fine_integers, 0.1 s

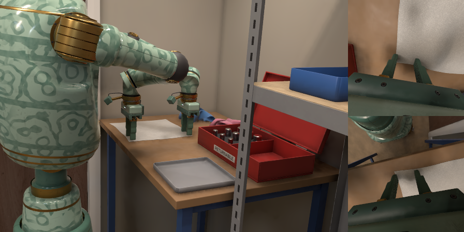R 301 124 20, 0 -1 -100, -1 100 -1, 40. L 535 129 17, 0 0 -100, 0 100 0, 40. Base. Camera -108 -1176 449, 40 88 -25, 92 -40 5
30134,12386,1973,-79,31412,-86,3988,53521,12858,1740,-30,-31406,-52,4001,0,0,0

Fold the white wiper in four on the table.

30180,12397,1831,-79,31410,-88,3988,53496,12851,1579,-30,-31404,-53,4001,-2,8,1
